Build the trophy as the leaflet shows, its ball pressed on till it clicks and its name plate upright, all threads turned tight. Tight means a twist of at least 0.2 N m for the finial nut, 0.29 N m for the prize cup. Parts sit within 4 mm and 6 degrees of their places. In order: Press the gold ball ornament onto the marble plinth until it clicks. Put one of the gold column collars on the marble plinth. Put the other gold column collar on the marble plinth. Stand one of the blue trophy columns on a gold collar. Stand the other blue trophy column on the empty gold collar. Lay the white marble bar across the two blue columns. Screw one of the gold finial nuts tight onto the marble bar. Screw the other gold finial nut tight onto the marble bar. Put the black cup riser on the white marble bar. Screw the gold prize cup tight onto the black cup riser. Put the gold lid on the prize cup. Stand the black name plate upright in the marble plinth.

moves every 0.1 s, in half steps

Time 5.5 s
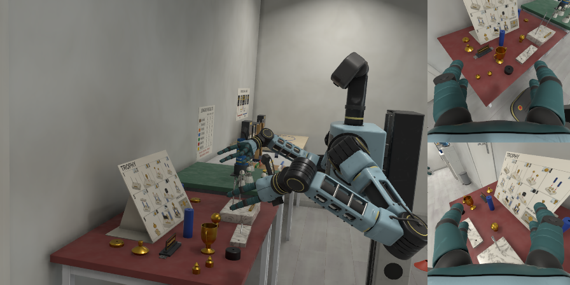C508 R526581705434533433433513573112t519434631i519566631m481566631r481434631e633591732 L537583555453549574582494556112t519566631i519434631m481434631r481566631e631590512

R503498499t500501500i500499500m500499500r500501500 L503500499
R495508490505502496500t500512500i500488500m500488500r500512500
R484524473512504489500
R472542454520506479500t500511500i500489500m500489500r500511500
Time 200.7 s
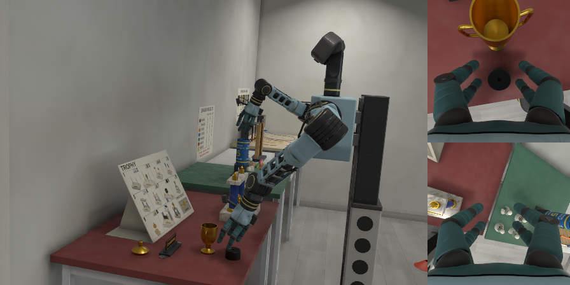C508 R538556780463591520489475596049t519468631i519532631m481533631r481467631e622537800 L526632600463591517541500591064t518540631i519460631m481461631r481539631e585530549

hold
hold
L502500501
hold
hold
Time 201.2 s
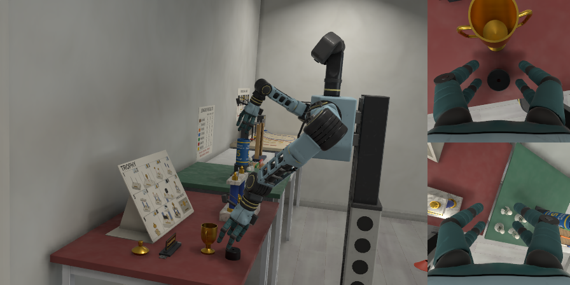C508 R538556780463591520489474596049t519468631i519532631m481533631r481467631e622537800 L526632600463591517541500591064t518540631i519460631m481461631r481539631e585530550

L503512499
L502524501
L502534501
L502536501
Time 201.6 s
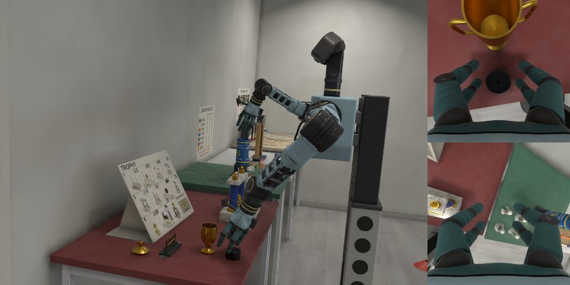C508 R538556780463591520489474596049t519468631i519532631m481533631r481467631e622537800 L526636600463591517541500591064t518540631i519460631m481461631r481539631e582531550

L503532499
L503526499
hold
hold
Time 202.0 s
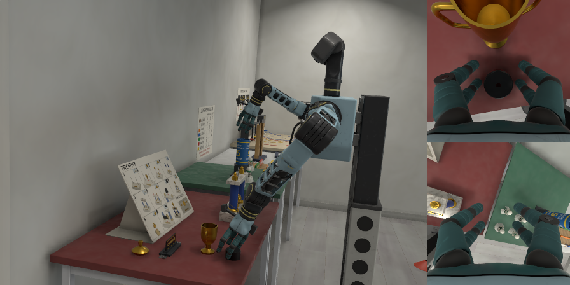C508 R538556780463591520489474596049t519468631i519532631m481533631r481467631e622537800 L526640600463591517541500591064t518540631i519460631m481461631r481539631e579533551

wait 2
Lt500489500i500510500m500510500r500495500
hold
Lt500495500i500505500m500505500r500495500
Lt500497500i500505500m500504500r500495500
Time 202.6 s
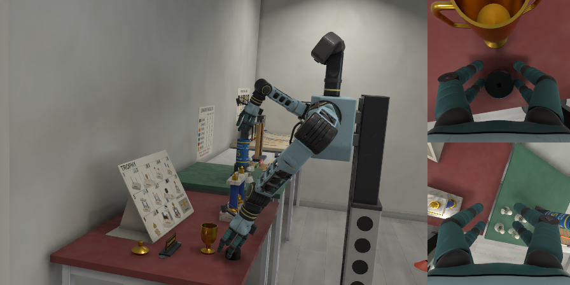C508 R538556780463591520489474596049t519468631i519532631m481533631r481467631e622537800 L526640600463591517541500591047t518531631i519468631m481468631r481536631e579533551

Lr500495500
Lr500495500
Lt500497499i500505499m500506499r500494499
Lt500493498i500511497m500513497r500489498
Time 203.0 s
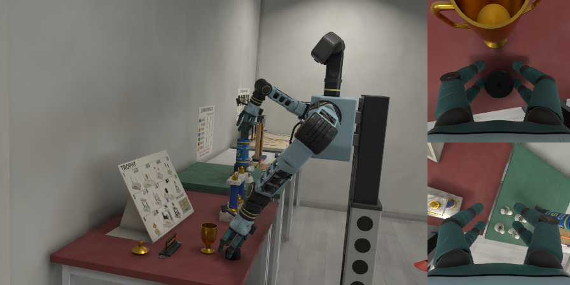C508 R538556780463591520489474596049t519468631i519532631m481533631r481467631e622537800 L526640600463591517541500591041t518529631i519472631m481469631r481532631e579533551

Lt500491498i500513497m500516496r500486497
Lt500502501i500497501m500502500r500497500
L502494501
L502482501r500496500
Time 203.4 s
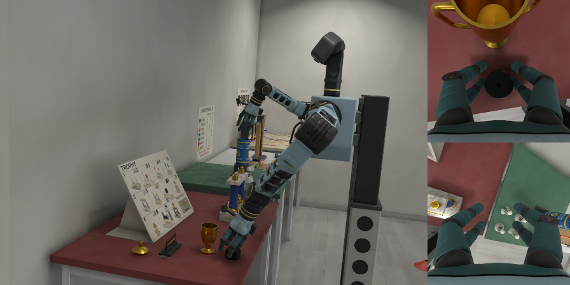C508 R538556780463591520489474596049t519468631i519532631m481533631r481467631e622537800 L526640600463591517541500591039t518528631i519473631m481469631r481532631e579533551

L505460496500504500500r500495500
L507436488500510500500
L509414489500516500500m500504499r500494500
L506396499501522498500
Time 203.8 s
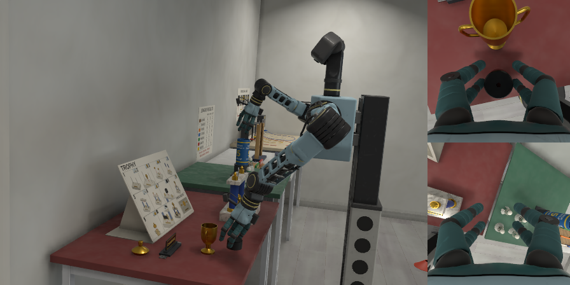C508 R538556780463591520489474596049t519468631i519532631m481533631r481467631e622537800 L527628599464592519546500589043t518530631i519471631m481468631r481531631e586529549

L497388524501526498500m500505499e554470493
L486388553501528498500m500506499r500494499e524486499
L475398579501526498500e491504499
L471408595501524498500m500507499
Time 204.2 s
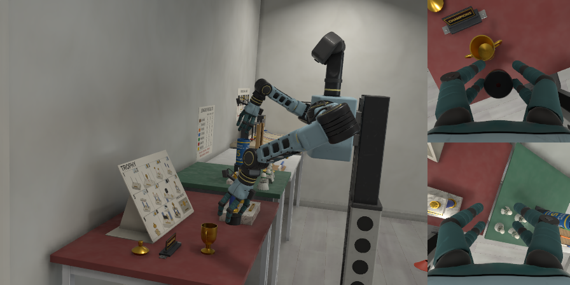C508 R539556780463591520489474596049t519468631i519532631m481533631r481467631e622537800 L524610608469592524559499580043t518530631i519471631m481468631r481531632e592525548

L470418606501522498500r500493499
L471426611500522500500m500508499
L472432617500520500500
L474438621502520501500m500509499
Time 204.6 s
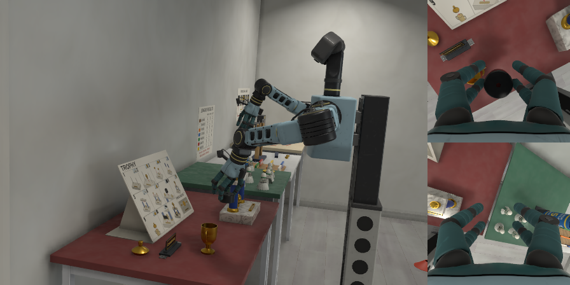C508 R538556780463591520489474596049t519468631i519532631m481533631r481467631e622537800 L518597628473592528569499572043t518530631i519471631m481468631r481531632e579529551

L478442623502520501500
L481446625502520501500r500492499
L486452628502520501500m500509498r500492498
L493456630502520501500m500510498e394504580
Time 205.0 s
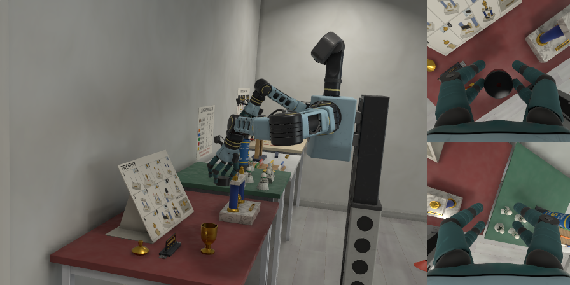C508 R538556780463591520489474596049t519468631i519532631m481533631r481467631e622537800 L514589649476592531577499563043t518530631i519471631m481469631r481531631e559533560

Re502494501 L499460631502520501500r500491498
L503464631502520501500m500510498
L512468632501520503500
L519476632501520503500m500510498r500490498
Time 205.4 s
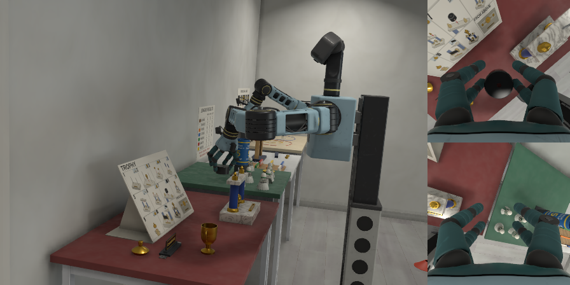C508 R538556781463591520489474596049t519468631i519532631m481533631r481467631e623536800 L514583673480592533584499554043t518530631i519471631m481469631r481531631e542532577

L528480633503522502500m500511498
L535486630503522502500r500489498
L546492627503522502500
L552498624502520501500
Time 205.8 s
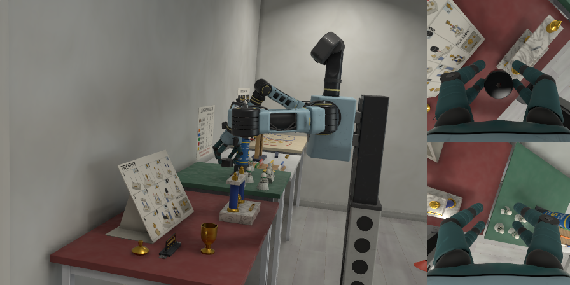C508 R538556781463591520489474596049t519468631i519532631m481533631r481467631e623536800 L520581696484592536591499542043t518530631i519471631m481469631r481531631e532532597

L557504620502518501500m500512498r500488498
L563510615502518501500
L560512601503516502500
L552510579503512502500r500488497
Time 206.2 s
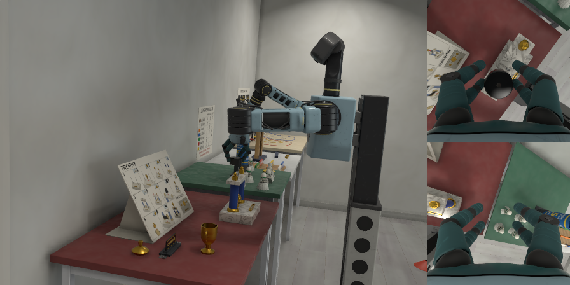C508 R539557781463591520489475596049t519468631i519532631m481533631r481467631e623536800 L530582716487592538595500533043t518530631i519471631m481469631r481531631e529533617

L536508553503508502500m500513498r500487497
hold
L507502507
hold
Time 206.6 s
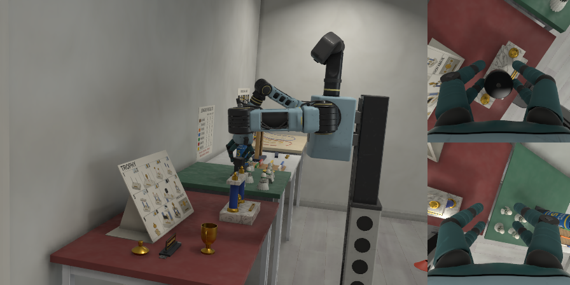C508 R539556781463591520489475596049t519468631i519532631m481533631r481467631e623536800 L533583721487591539595500530043t518530631i519471631m481469631r481531631e530534624

Lr500487498
Lm500514497r500486497
hold
Lm500515497
L501498494
hold
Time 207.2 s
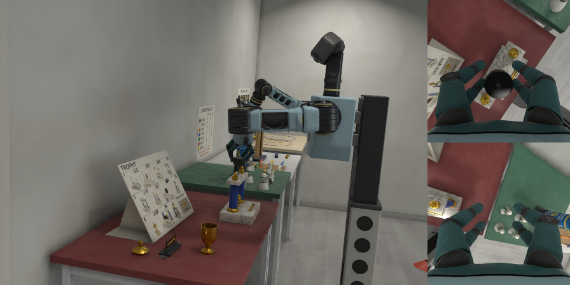C508 R539556781463591520489475596049t519468631i519532631m481533631r481467631e623536800 L533583721487591539595500530043t518530631i519471631m481469631r481531631e530534624

Lr500485497
Lm500516497
hold
Lm500516496
L502500497r500484497
L501504498498500499500m500517496
L501508498
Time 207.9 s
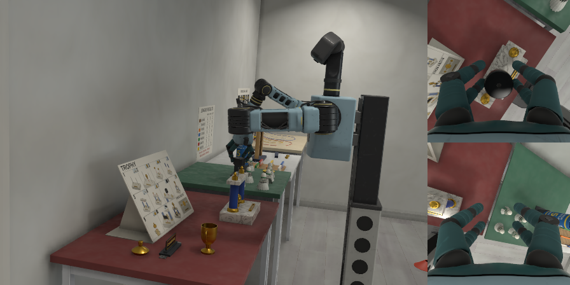C508 R539556781463591520489475596049t519468631i519532631m481533631r481467631e623536800 L533583721488591539595500530043t518530631i519471631m481469631r481531631e530534623

L501510498
L501510498r500483497
L501510498
L501510498m500517496
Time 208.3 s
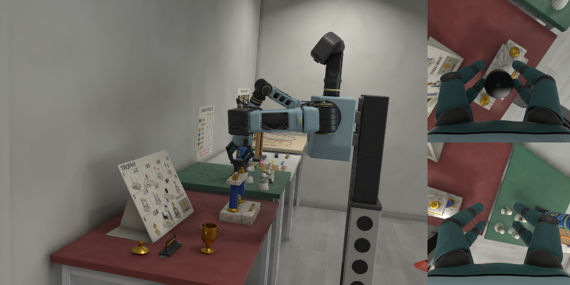C508 R539556781463591520489475596049t519468631i519532631m481533631r481467631e623536800 L533585721488592538595500530043t518530631i519471631m481470631r481531631e530535624

L502510497r500482496
L502512497
L502514497m500518496
L502518497
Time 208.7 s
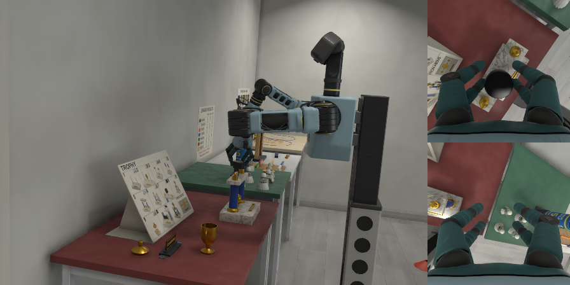C508 R539556781463591520489475596049t519468631i519532631m481533631r481467631e623536800 L533587721488592538595500530043t518530631i519471631m481470631r481531631e530536624

L502528497
L501534498r500481496
L499538497
L501536498m500518495r500481495
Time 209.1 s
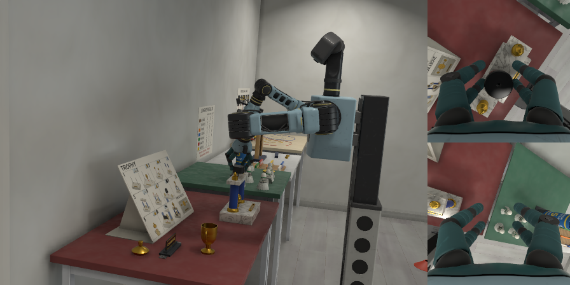C508 R539556781463591520489475596049t519468631i519532631m481533631r481467631e623536800 L533593721488592538595500530043t518530631i519471631m481469631r481531631e530539624

L502528497m500519495
L502516497
Lr500480495
hold
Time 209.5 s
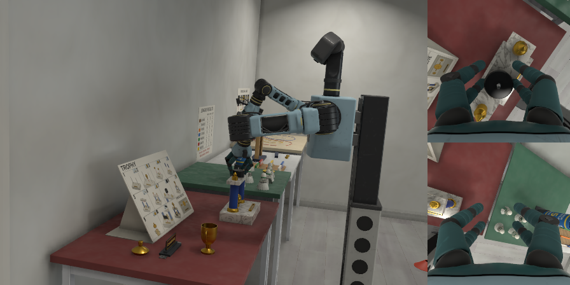C508 R539556781463591520489475596049t519468631i519532631m481533631r481467631e623536800 L533597721488592538595500530043t518530631i519471631m481469631r481530631e531540624

hold
Lt500512500i500488500m500485500r500515500
Lm500483500r500517500
hold
Lm500490499r500511499
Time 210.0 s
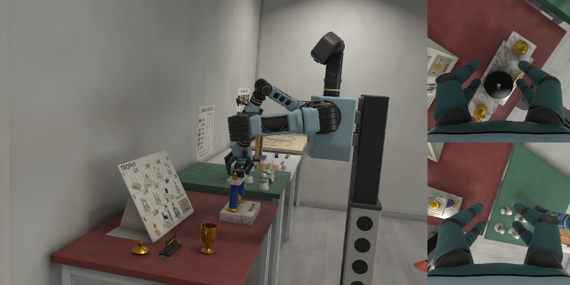C508 R538556781463591520489475596049t519468631i519532631m481533631r481467631e623536800 L533597721488592538595500530063t518540631i519461631m481456632r481543632e531540624

L501498498m500500499r500500499
Lm500504500r500496500
hold
hold
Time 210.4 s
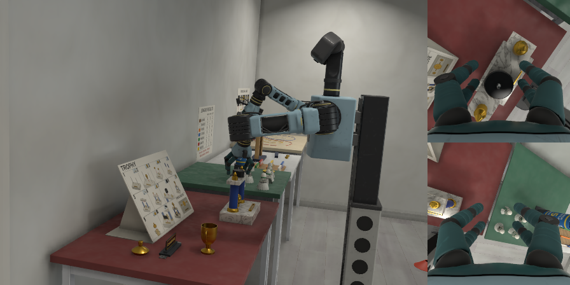C508 R539556781463591520489475596049t519468631i519532631m481533631r481467631e623536800 L533597721488592538595500530066t518541631i519459631m481457631r481543631e531540624

Lm500502500r500498500
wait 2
L504484490t500498500i500503500m500503500r500497500
L505468484500498500500t500494500i500509500m500509500r500492500
L505450473501490498500t500498500i500503500m500503500r500497500
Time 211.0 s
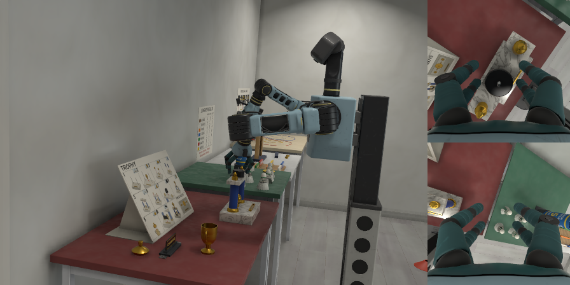C508 R538556781463591520489475596049t519468631i519532631m481533631r481467631e623536800 L533595720488592538595500531062t518539631i519461631m481461631r481540631e530539623

L504440460502478497500t500501500i500499500m500499500r500501500
L490442433505456492500r500503500
L476448405507434488500
L461462384511418483500m500499500
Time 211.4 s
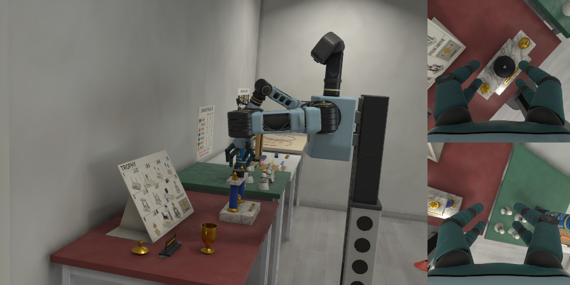C508 R539556781463591520489475596049t519468631i519532631m481533631r481467631e623536800 L532585710483591538586495551063t518540631i519461631m481460631r481540631e530536613

L455476375513410482500
L452494373515402479500
L452508376518398476500
L455522375520392472500e542514394
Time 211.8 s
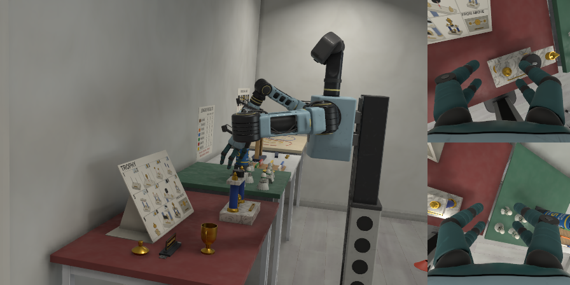C508 R538556781463591520489475596049t519468631i519532631m481533631r481467631e623536800 L524583689474590534545480587063t518540631i519461631m481460631r481540631e534537594

L458534378521388470500e548512400
L464546376518388467500
L470552378515392465500
L475554376512400465500
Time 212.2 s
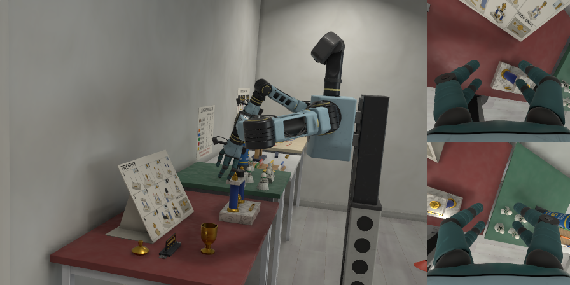C508 R539556781463591520489475596049t519468631i519532631m481533631r481467631e623536800 L517590668471592527478466592063t518540631i519461631m481460631r481540631e543539577

L478554376508408465500
L481552375504416467500
L481548375501422468500
L481546375499428471500
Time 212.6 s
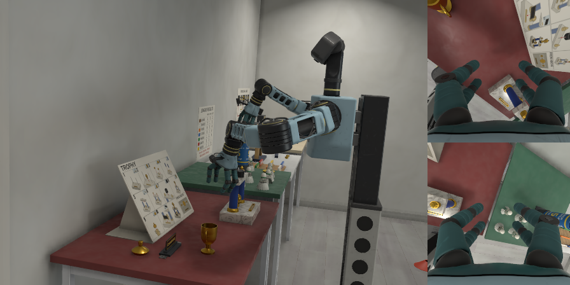C508 R538556781463591520489475596049t519468631i519532631m481533631r481467631e623536800 L514599646479596517429473565063t518540631i519461631m481460631r481540631e554539565

L481544375496432472500
L481544375494434475500
L481544375491436476500
L481546380490436478500
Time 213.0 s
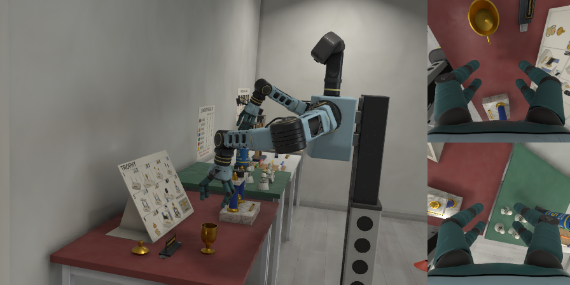C508 R538556780463591520489475596049t519468631i519532631m481533631r481467631e623536800 L511607624489599509406487531063t518540631i519461631m481460631r481540631e562537559

L481548387488438478500
L484544412489446484500
L489536442491458488500
L495522471494474494500
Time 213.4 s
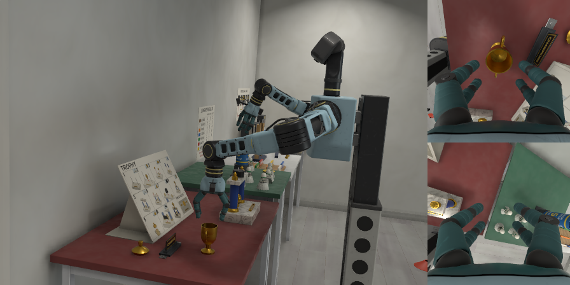C508 R538556780463591520489475596049t519468631i519532631m481533631r481467631e623536800 L508615608499600502400499499063t518540631i519461631m481460631r481540631e564538558

hold
hold
L503498499
hold
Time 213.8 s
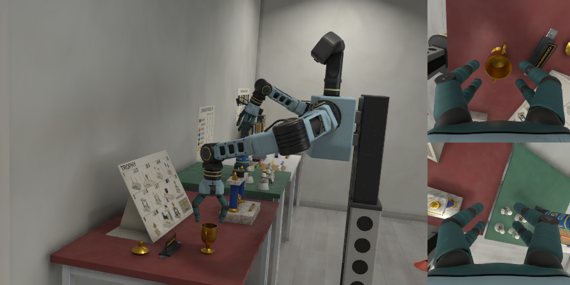C508 R538556780463591520489474596049t519468631i519532631m481533631r481467631e623536800 L508616606500600500400500493063t518540631i519461631m481460631r481540631e563538558

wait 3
L502498501
hold
hold
L502514501t500498500i500504500m500504500r500496500
L502528501t500491500i500514499m500514499r500486499
L502538501t500496500i500506500m500506500r500494500
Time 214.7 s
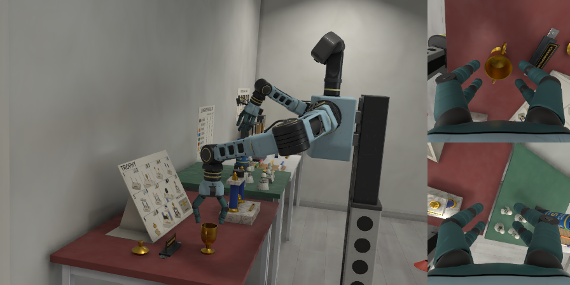C508 R538556780463591520489474596049t519468631i519532631m481533631r481467631e623536800 L508618606500600500400500493058t518538631i519464631m481464631r481536631e563539559

L502538501t500488498i500516497m500516497r500484497
L502532501t500502500i500494500m500495500r500505500
L503524499e491502506
L501516498t500507501i500490501m500490501r500509501
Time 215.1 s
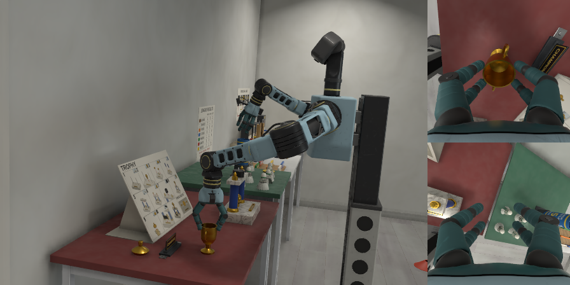C508 R539556781463591520489475596049t519468631i519532631m481533631r481467631e623536800 L508624607500600500400500493051t518534631i519467631m481468631r481533631e562540560

L501506498t500503500i500495500m500495500
Li500498500m500498500r500502500
hold
hold
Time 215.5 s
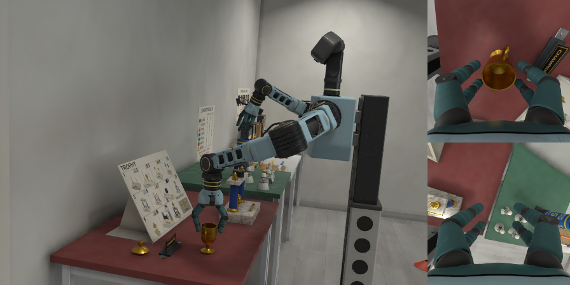C508 R538556780463591520489474596049t519468631i519532631m481533631r481467631e623536800 L508625606500600500400500493058t518537631i519462631m481463631r481537631e561540560

Lt500494500i500506500m500506500r500494500
Lt500497500i500504500m500504500r500496500
Lt500488498i500519497m500519497r500481497
Lt500495500i500505500m500505500r500495500
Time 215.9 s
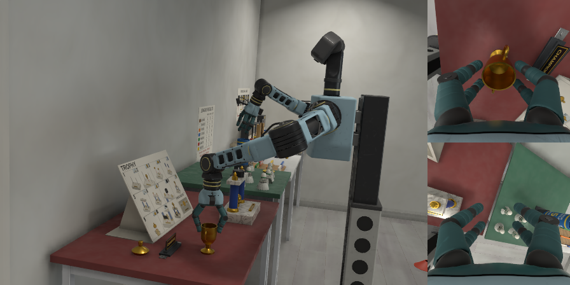C508 R538556780463591520489474596049t519468631i519532631m481533631r481467631e623536800 L508625606500600500400500493048t518532631i519468631m481469631r481531631e561540560

Lt500495500i500505500m500504500r500495500
Lt500495500i500509499m500509499r500490499
Lt500487497i500522494m500522494r500477494
Lt500480494i500532488m500532488r500468488
L502498501t500482495i500528490m500529490r500471490
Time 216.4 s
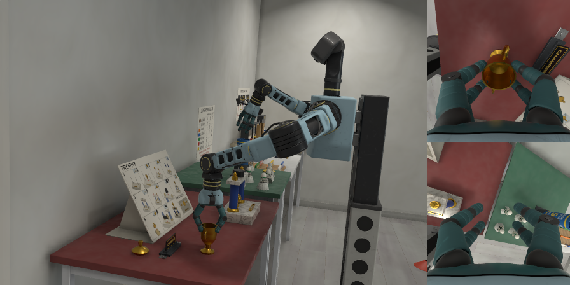C508 R538556780463591520489474596049t519468631i519532631m481533631r481467631e623536800 L508625606500600500400500493038t519527630i519473631m481473631r481528631e561540560

L502486501t500485496i500524492m500524492r500475492
L501472503500498500500t500488497i500521493m500521493r500478493
L503454514500492500500t500489497i500519494m500519494r500480494
L506440532500484500500t500490498i500518495m500518495r500481495
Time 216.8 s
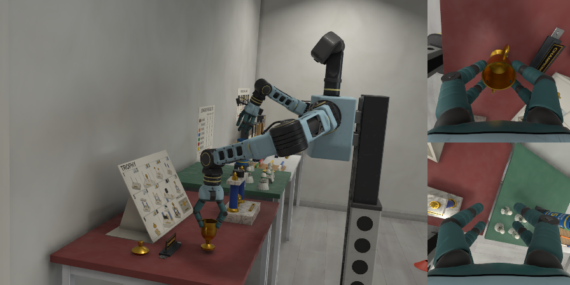C508 R538556780463591520489474596049t519468631i519532631m481533631r481467631e623536800 L508620608500600500400500491039t519528630i519473631m481473631r481528631e562539560

L510428560500476500500i500517495m500517495r500482495
L513422586500472500500t499491498
L516420604500474500500i500516496m500516496r500483495
L517420612500476500500
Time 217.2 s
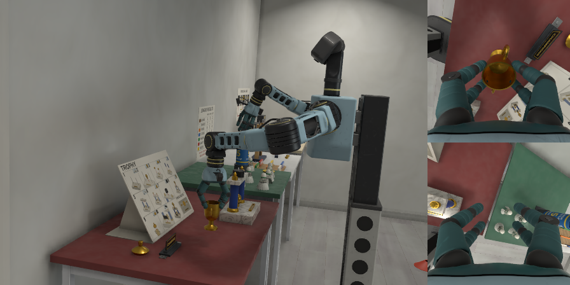C508 R538556780463591520489474596049t519468631i519532631m481533631r481467631e623536800 L510607622500600500403500475039t519528631i519473631m481473631r481528631e558539562

L518422615500476500500
L521422614500478500500r500482495
L523424615501478498500e435496570
L524426614501478498500e435490578
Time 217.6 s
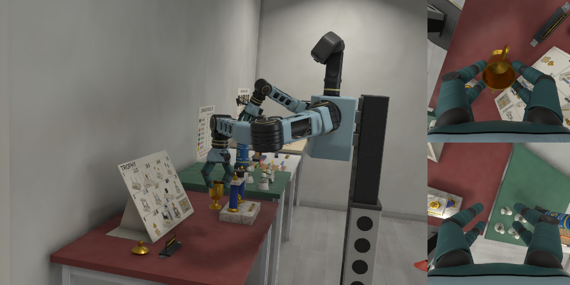C508 R538556781463591520489474596049t519468631i519532631m481533631r481467631e623536800 L512593643500600500407500462039t519528631i519473631m481472631r481528631e547539572

L524426616503478499500
L525428615502478501500
L527428616502476501500
L530430615500476500500
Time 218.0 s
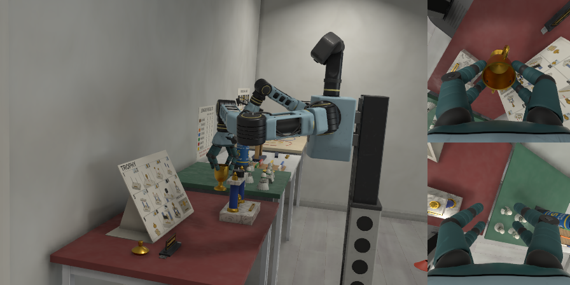C508 R538556781463591520489474596049t519468631i519532631m481533631r481467631e623536800 L516581663499600500414499450039t518528631i519473631m481472631r481528631e537537587

L531432616501474498500
L536434617503472499500e468456608
L538436618502470501500e476446610
L542442618502468501500e488436615
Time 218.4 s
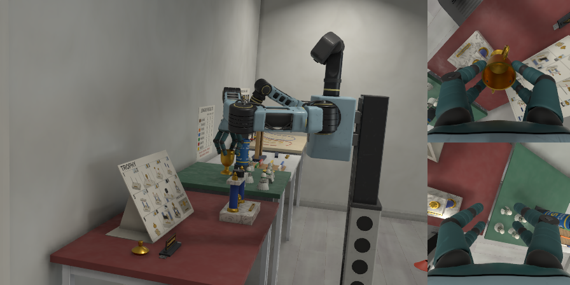C508 R538556781463591520489474596049t519468631i519532631m481533631r481467631e623536800 L522570684500600499424499436039t518528631i519473631m481472631r481528631e530531607

L547450618502464501500e498440614
L550462620502460501500e508450616
L551480619502456501500
L550498613503456499500
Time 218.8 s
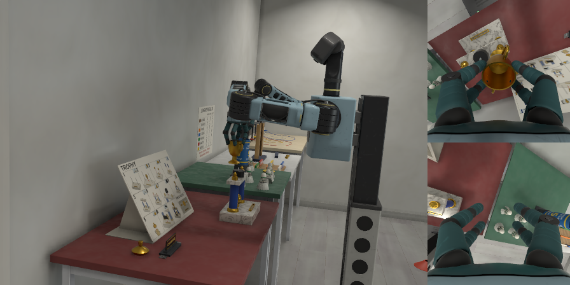C508 R539556781463591520489474596049t519468631i519532631m481533631r481467631e623536800 L530564705500600498441499419039t518528631i519473631m481472631r481528631e530522628

L541514594503462499500
L529522570504470500500
L518518539503482502500
hold
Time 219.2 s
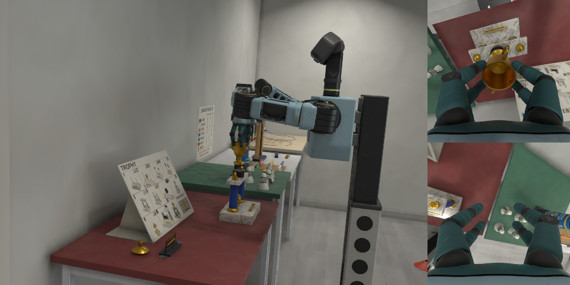C508 R539557781463591520489475596049t519468631i519532631m481533631r481467631e623536800 L534567717500600499456499410039t518528631i519473631m481472631r481528631e534522641

hold
hold
hold
hold
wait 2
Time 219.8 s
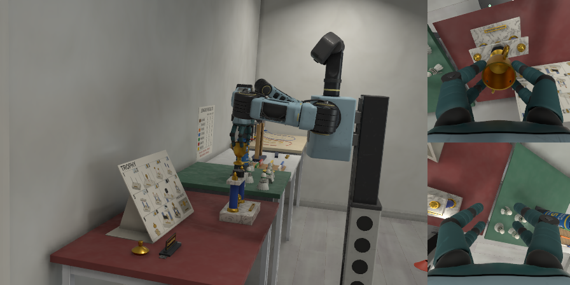C508 R539556781463591520489475596049t519468631i519532631m481533631r481467631e623536800 L534567717500600500456500410039t518528631i519473631m481472631r481528631e534522641

L500498496
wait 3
L502504497
L503508495
L503510495
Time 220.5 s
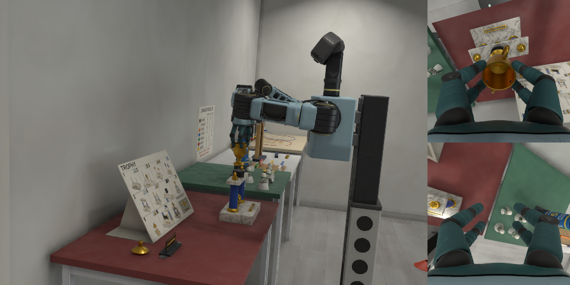C508 R539556781463591520489475596049t519468631i519532631m481533631r481467631e623536800 L534568717500600500456500410039t518528631i519473631m481472631r481528631e534522641

L502510497
L502510497
L502510497
L502512497
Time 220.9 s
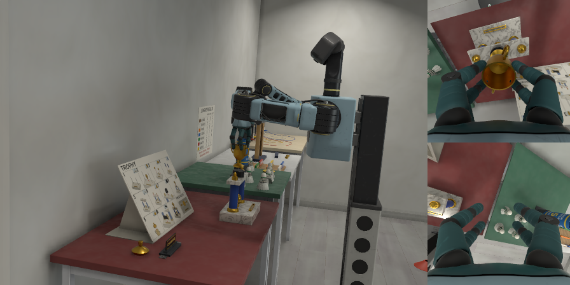C508 R538556781463591520489475596049t519468631i519532631m481533631r481467631e623536800 L534570717500600500456500410039t518528631i519473631m481472631r481528631e534523641

L502512497
L501514498
L501514498
L500510496
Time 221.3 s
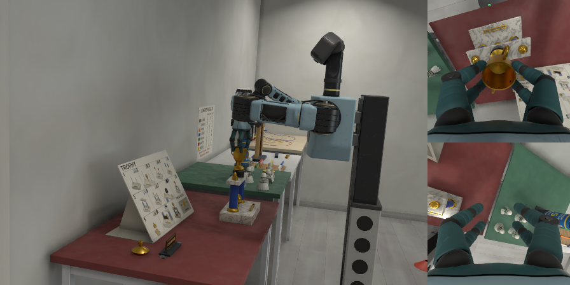C508 R539556781463591520489475596049t519468631i519532631m481533631r481467631e623536800 L534573717500600500456500410039t519528631i519473631m481472631r481528631e534524641

hold
hold
L500502496500548500500
L500502496500596500500
